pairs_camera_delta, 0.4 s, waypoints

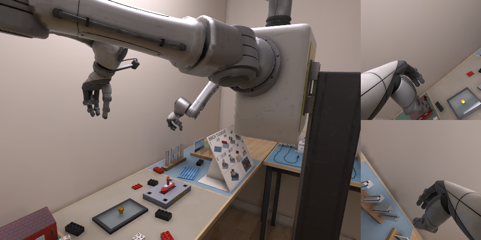R -19 55 1400, 33 69 65, -82 -13 56, 32, tips 15 27 134, 26 75 135, 6 75 136, -11 43 72. L -270 -24 742, -2 98 21, 78 15 -61, 47, tips 13 -19 134, 26 -82 136, 7 -83 136, -11 -43 71. Base. Camera 1387, 2 -98 -21

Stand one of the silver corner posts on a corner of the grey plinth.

R: position x=-3 y=+83 z=+17 rotation rx=+0.2 ry=-0.6 rz=+0.3 grip=-1 thumb thumb_x=+0 thumb_y=+0 thumb_z=+0 index index_x=+0 index_y=+0 index_z=+0 middle middle_x=+0 middle_y=+0 middle_z=+0 ring ring_x=+0 ring_y=+0 ring_z=+0 | L: position x=+0 y=+0 z=+0 grip=-1 thumb thumb_x=+0 thumb_y=+0 thumb_z=+0 index index_x=+0 index_y=+0 index_z=+0 middle middle_x=+0 middle_y=-1 middle_z=+0 ring ring_x=+0 ring_y=+0 ring_z=+0 | base forward=+0 left=+0 turn_left=+0.0
